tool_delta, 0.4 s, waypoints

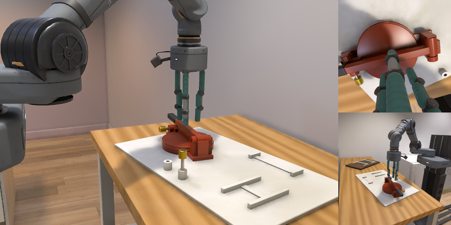R 53 253 924, 0 100 2, 72 2 -69, 43. Base. Camera 353, 0 25 97, 100 0 0

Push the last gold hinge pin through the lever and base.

R462535480527490550492 B500500500
